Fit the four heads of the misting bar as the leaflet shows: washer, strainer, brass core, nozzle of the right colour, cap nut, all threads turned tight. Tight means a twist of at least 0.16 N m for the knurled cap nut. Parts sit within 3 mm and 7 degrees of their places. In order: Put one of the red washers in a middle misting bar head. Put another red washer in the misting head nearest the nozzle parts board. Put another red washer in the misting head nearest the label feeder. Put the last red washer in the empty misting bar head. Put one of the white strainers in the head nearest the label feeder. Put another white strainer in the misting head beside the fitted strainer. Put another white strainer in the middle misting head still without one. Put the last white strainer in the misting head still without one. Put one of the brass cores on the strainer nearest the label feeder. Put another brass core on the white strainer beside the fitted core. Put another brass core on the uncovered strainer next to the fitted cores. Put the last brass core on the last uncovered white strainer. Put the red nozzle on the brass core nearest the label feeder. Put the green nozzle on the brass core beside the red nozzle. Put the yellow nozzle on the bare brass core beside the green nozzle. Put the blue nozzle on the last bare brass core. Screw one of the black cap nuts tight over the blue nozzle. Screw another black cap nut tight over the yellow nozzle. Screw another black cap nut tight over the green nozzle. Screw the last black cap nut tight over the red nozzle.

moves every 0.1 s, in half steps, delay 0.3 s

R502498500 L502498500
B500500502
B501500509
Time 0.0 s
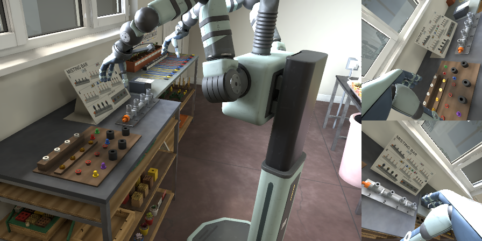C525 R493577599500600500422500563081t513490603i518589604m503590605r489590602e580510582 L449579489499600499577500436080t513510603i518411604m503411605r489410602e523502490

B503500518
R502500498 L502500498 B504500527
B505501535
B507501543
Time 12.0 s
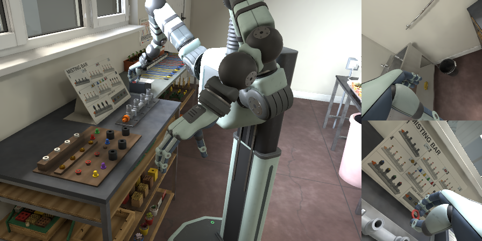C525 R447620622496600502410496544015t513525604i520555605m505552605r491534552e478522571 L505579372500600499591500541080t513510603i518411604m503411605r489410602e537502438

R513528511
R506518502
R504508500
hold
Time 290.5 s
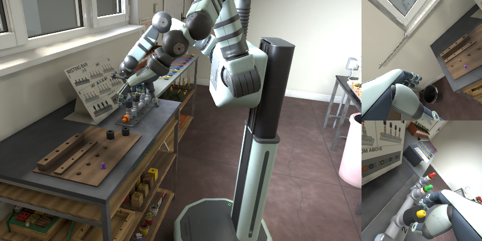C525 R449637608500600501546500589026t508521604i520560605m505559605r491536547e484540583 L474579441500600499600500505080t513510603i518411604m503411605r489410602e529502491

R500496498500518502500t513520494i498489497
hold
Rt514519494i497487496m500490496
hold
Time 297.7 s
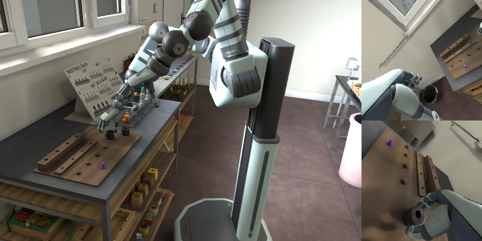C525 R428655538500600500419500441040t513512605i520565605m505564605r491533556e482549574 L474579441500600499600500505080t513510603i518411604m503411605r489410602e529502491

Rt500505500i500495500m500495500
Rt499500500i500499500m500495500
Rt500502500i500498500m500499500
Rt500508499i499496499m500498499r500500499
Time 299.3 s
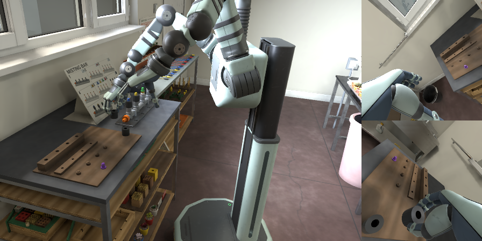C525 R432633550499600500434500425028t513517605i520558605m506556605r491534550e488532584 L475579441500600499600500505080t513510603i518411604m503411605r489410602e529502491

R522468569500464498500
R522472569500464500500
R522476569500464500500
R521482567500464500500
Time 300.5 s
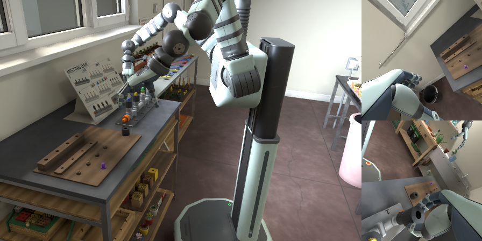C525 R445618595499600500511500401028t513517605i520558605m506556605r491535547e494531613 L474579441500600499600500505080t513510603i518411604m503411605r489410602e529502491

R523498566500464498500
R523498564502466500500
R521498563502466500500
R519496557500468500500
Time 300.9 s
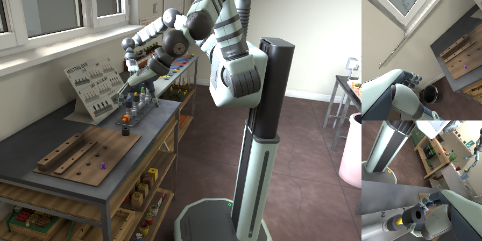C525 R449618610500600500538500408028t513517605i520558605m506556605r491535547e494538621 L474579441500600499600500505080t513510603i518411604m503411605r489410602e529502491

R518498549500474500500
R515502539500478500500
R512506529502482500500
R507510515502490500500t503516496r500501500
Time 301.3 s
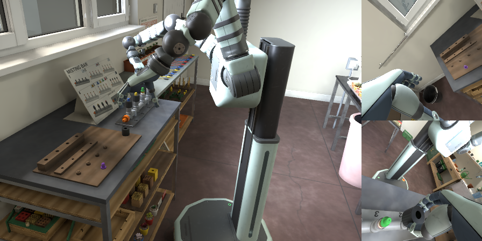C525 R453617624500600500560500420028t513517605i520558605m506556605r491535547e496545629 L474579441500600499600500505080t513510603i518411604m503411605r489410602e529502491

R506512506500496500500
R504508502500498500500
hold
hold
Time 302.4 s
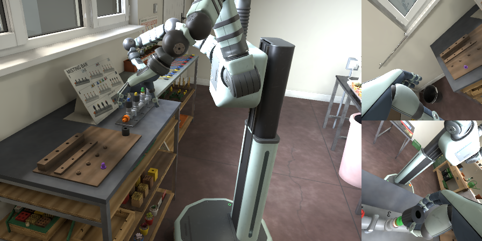C525 R454620630500600500569500427027t514517604i520559605m506556605r491536547e496550631 L474579441500600499600500505080t513510603i518411604m503411605r489410602e529502491

R502508498
R502520498
R502530500
R502534500
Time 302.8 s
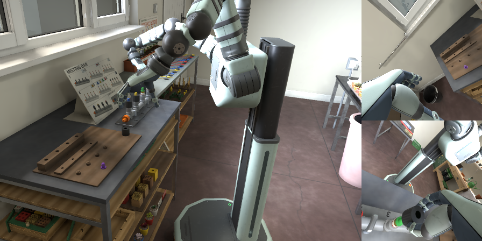C525 R454620630500600500569500427028t514517605i520558605m506556605r491536547e495550631 L474579441500600499600500505080t513510603i518411604m503411605r489410602e529502491

R502534498
R502528498t500516496
R502526498
R504526498
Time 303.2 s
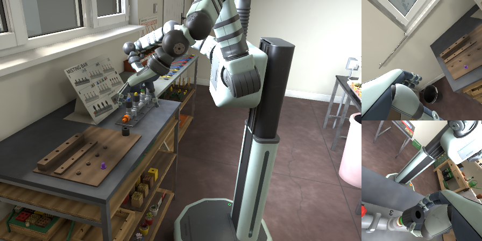C525 R454627630500600500569500427028t514517605i520558605m506556605r491536547e494554630 L474579441500600499600500505080t513510603i518411604m503411605r489410602e529502491

R504520498
R502512498
R502506498
hold
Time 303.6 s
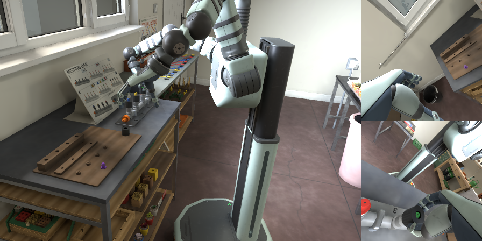C525 R454634630500600500569500427027t513517604i520558605m506556605r491536547e492558630 L474579441500600499600500505080t513510603i518411604m503411605r489410602e529502491

hold
hold
R504500498500528500500
R504500498500558500500
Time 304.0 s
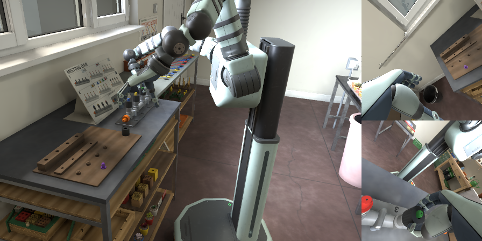C525 R454635630500600500569500427027t512517604i520558605m506556605r491536547e492560630 L475579441500600499600500505080t513510603i518411604m503411605r489410602e529502491

R504500498500582500500
R504500498500600500500t503516497
R504500498500610500500e528428504
R504500498500610500500
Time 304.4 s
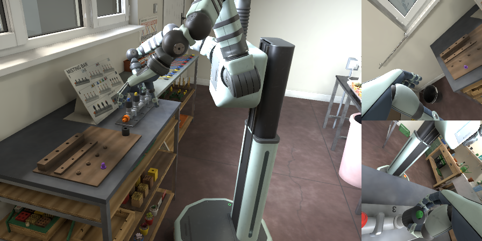C525 R454635630500600500545500411027t511517604i520558605m506556605r491536547e494557631 L474579441500600499600500505080t513510603i518411604m503411605r489410602e529502491

R504500498500610500500t506517497i499494499m499494498
R504500498500610500500
R506500498500610500500
R506500498500610500500
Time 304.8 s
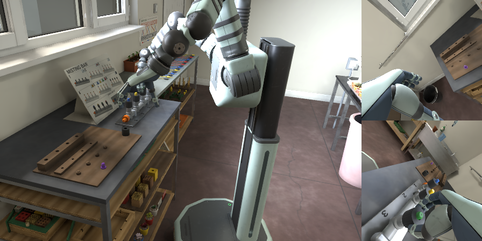C525 R454635630500600500466500406027t510516604i520557605m506556605r491536547e500543632 L475579441500600499600500505080t513510603i518411604m503411605r489410602e528502491

R506500496500610500500
R508500495500608500500
R507500493500600500500
R506500494500592500500
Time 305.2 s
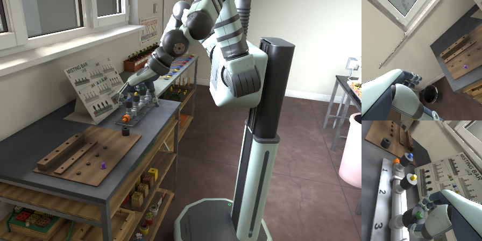C525 R454635631499600500407500462027t511517604i520557606m505556605r491536547e506530629 L474579441500600499600500505080t513510603i518411604m503411605r489410602e528502491

R506500494500588500500t506516497i499491498m500492497
R505500492500588500500e462500421
R503500492500590500500
R503500492498596500500
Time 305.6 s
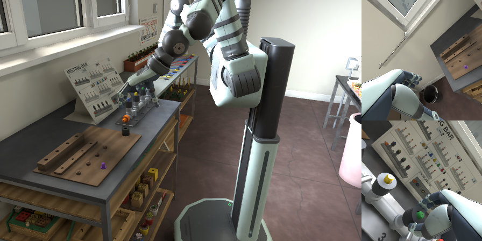C525 R454636631499600500406499534027t511518605i520558606m505557605r491536547e503523617 L474579441500600499600500505080t513510603i518411604m503411605r489410602e528502491

R503500492500604500500
R501500492500608500500
R499500492500610500500
R500500494500610500500
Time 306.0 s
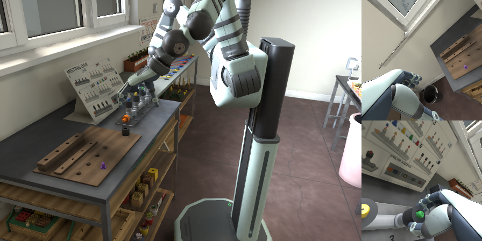C525 R455636631500600500451500587027t513518605i520559606m505557605r491536547e495524601 L475579441500600499600500505080t513510603i518411604m503411605r489410602e529502491

R500500494500610500500
R500500496500610500500
R498498496500608502500
R498498496502592502500
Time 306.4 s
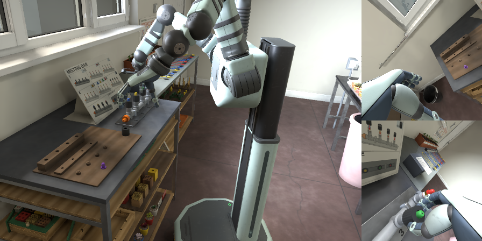C525 R455636630500600500531500595027t513518605i520559606m505557605r491536547e488532594 L475579441500600499600500505080t513510603i518411604m503411605r489410602e529502491

R500498498500570500500
R500498498500540500500t503514497i499489497
hold
hold
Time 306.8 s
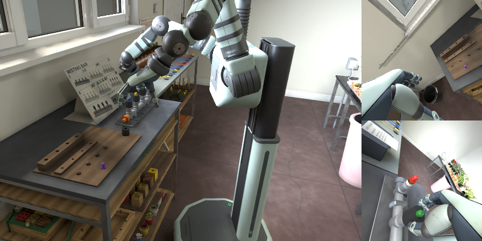C525 R455636630500600501587500550027t514518605i520559606m505557605r491536547e483545597 L474579441500600499600500505080t513510603i518411604m503411605r489410602e529502491

R500498500498498500500t502511498i499492498m500494498
R500498500498494500500t501504499i499497499m500498499
Rt500499500i500501500m500501500
hold
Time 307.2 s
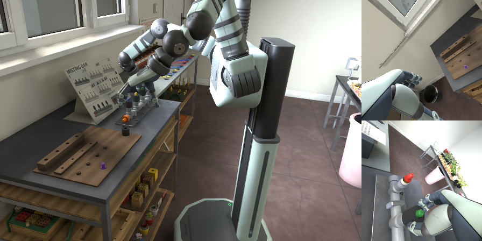C525 R455636630500600501592500540027t514518605i521559606m505557605r491536547e482548598 L475579441500600499600500505080t513510603i518411604m503411605r489410602e529502491

Rt500499500m500501500
Rt500499500i500501500
R502498500500494502500t500497500i500502500m500503500
R502498500500484500500t500494500i500507500m500508500r500499502
R502500500500464500500t499494500i499507499m500510499r500499504
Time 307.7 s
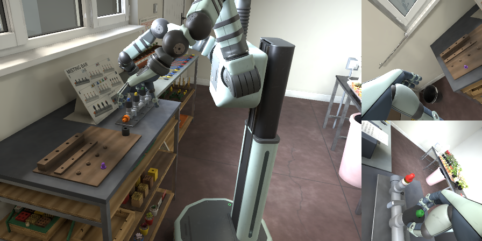C525 R455636630500600500591500542031t514517605i521562606m505559606r491536547e482548598 L474579441500600499600500505080t513510603i518411604m503411605r489410602e529502491

R502500500500440500500i499504499m500507499r500499504
R504498500500418500500t499499500m500502500r500499505
R504498500500402500500r500499504
R504498498500396500500r500499504
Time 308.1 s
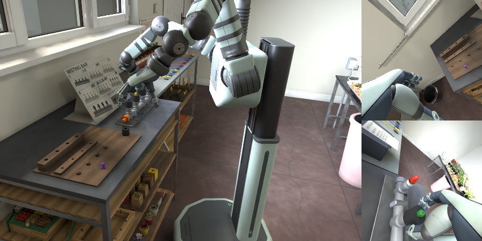C525 R454636630500600500580500560044t513511605i520568606m505568605r491535550e482545597 L474579441500600499600500505080t513510603i518411604m503411605r489410602e529502491

R502498500500394500500
R500498500498394500500
R500498500498394502500
R500498502498398502500
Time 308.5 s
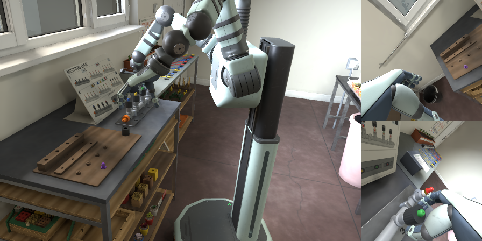C525 R455636630500600500518499598045t512511605i520568605m505568605r491534555e487534594 L475579441500600499600500505080t513510603i518411604m503411605r489410602e529502491

R500498502500400502500
R500500500500406502500e534484570
R502500500500412500500e534492572
R500498502500414500500
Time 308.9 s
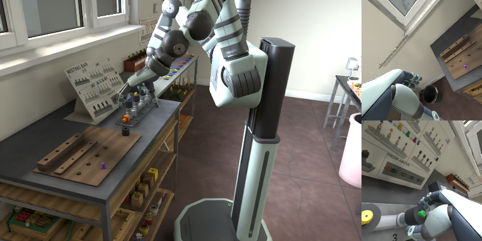C525 R455636630500600500442500581045t512511605i520568605m505568605r491534555e494525599 L474579441500600499600500505080t513510603i518411604m503411605r489410602e529502491

R500498502500414502500
R500498502498410500500
R500500502498402500500
R500500500500396500500
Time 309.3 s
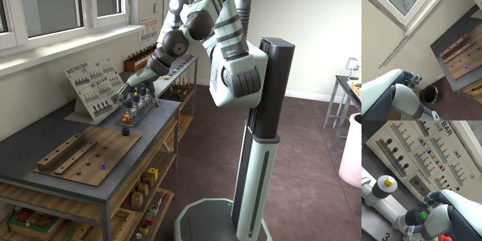C525 R454636630500600501404500527045t512511605i520568605m505568605r491534555e502523615 L474579441500600499600500505080t513510603i518411604m503411605r489410602e529502491

R502500500500392500500
R502498500500392500500
R502498500500394500500
R502498498500394500500
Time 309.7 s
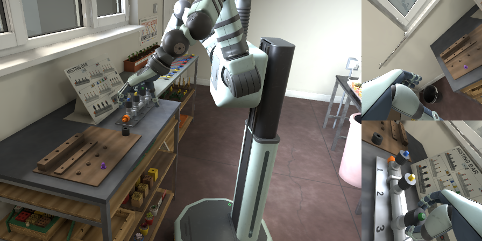C525 R454636630500600501411500454045t512511605i520568605m505568605r491534555e507528629 L475579441500600499600500505080t513510603i518411604m503411605r489410602e528502491

R504498500500394500500
R504498500500396498500
R504500498500396498500
R504500500500398498500
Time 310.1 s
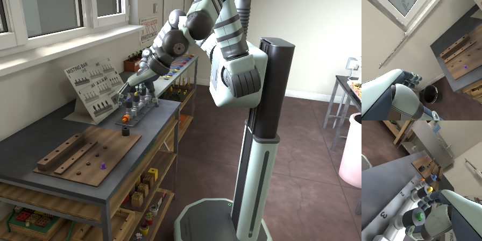C525 R454636630499600501474500403045t512511605i520568605m505568605r491534555e501540632 L474579441500600499600500505080t513510603i518411604m503411605r489410602e529502491

R504498500500414498500
R504496500500434500500
R504496498500462500500
hold
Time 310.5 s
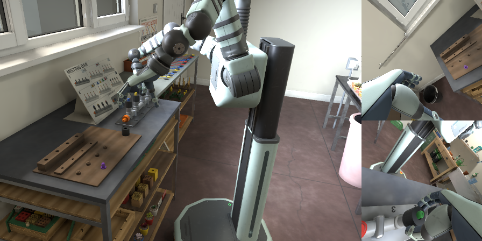C525 R454636630500600500549500413045t512511605i520568605m505568605r491534555e495556632 L474579441500600499600500505080t513510603i518411604m503411605r489410602e529502491

hold
hold
R504500498502502500500t500501500i500498501m500498500
R504498498502504500500t500505500i500495501m500495500
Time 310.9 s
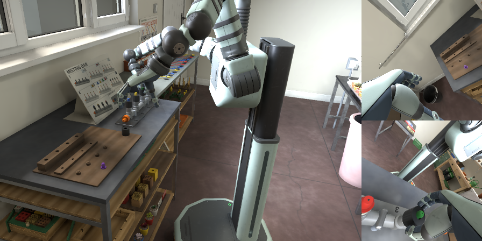C525 R454636630500600500569500427045t512511605i520568605m505568605r491534555e492560630 L474579441500600499600500505080t513510603i518411604m503411605r489410602e529502491

R502498498500508500500t500508500i500491500m500491500
R502498498500514500500t500511500i500489500m500490500
R504498498500526502500t500505500i500493500m500495500
R504498498500540502500t500502499i500499499m500500499
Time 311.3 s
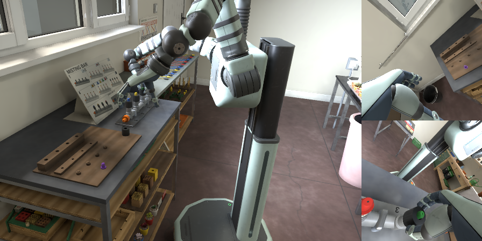C525 R454636630500600501567500426039t513513605i520565606m505565605r491534555e492560630 L474579441500600499600500505080t513510603i518411604m503411605r489410602e529502491

R504498498500558500500t502507498i500497498m500498498r500500499
R504498496500576500500t503513497i499495498m500495498r500500497
R504498496500592500500t503515497e522438504
R504496496500604500500t503513497
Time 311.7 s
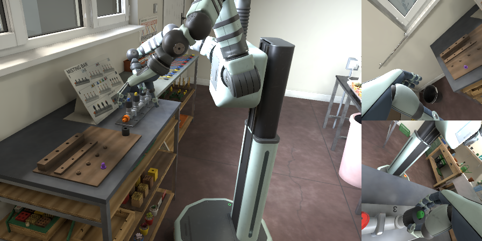C525 R454636630500600500546500411031t511516605i520559605m505559605r491534555e494558632 L474579441500600499600500505080t513510603i518411604m503411605r489410602e529502491

R504496496500612502500t503514497r500500498
R504496496500612502500t504515497i499495499m500495499r500500498
R504496496500612500500r500500498
R502496494500612500500r500500498
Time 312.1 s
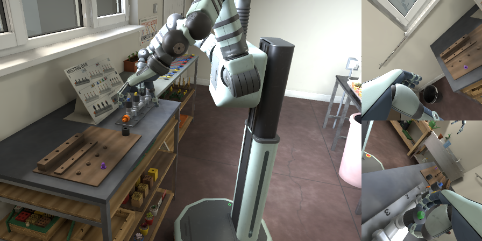C525 R454636630500600500476500403029t511517604i520558605m505558605r491534552e499545632 L474579441500600499600500505080t513510603i518411604m503411605r489410602e529502491

R504496494502610500500t505514497m500494498r500501498
R504496494500610500500
R504498494500602500500
R504496494500592500500i499493499r500501498
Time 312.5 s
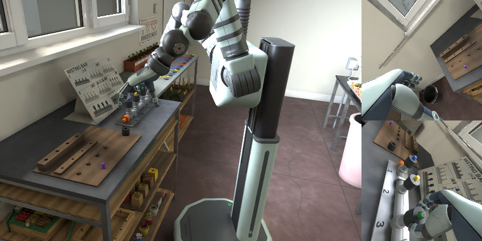C525 R454636631500600500411500455028t511518604i520559605m505559605r491534550e505531630 L474579441500600499600500505080t513510603i518411604m503411605r489410602e529502491

R503496492500588500500
R501498492500586500500
R501498492502586500500
R502496494500592498500
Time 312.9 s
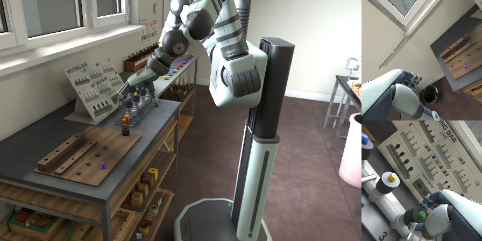C525 R454636631500600500404500529028t512519604i520560605m505559605r491535548e503524619 L474579441500600499600500505080t513510603i518411604m503411605r489410602e528502491

R500498494500598498500
R500498494502604500500
R500498494502610500500
R500498496500614500500
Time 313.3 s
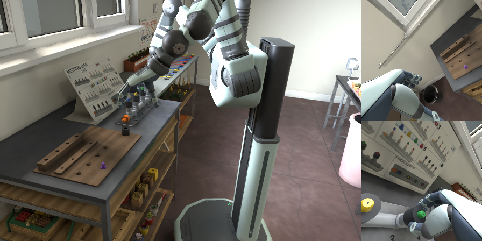C525 R454636631500600499444500583028t513519604i520560606m505560605r491536547e495524600 L474579441500600499600500505080t513510603i518411604m503411605r489410602e529502491

R500496496500614500500
R500496496500612500500
R500498498500612500500
R500496498500598500500
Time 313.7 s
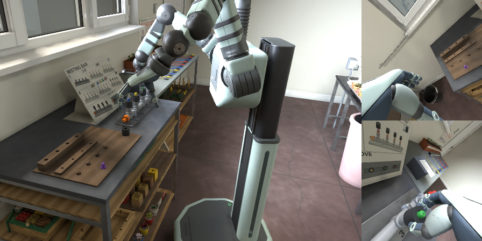C525 R454636630499600500524500597028t513519604i520560606m505559605r491536547e488532592 L474579441500600499600500505080t513510603i518411604m503411605r489410602e529502491

R502496496500576500500
R502498496500548500500
R502496498498520500500
R502496498t502510498r500501500
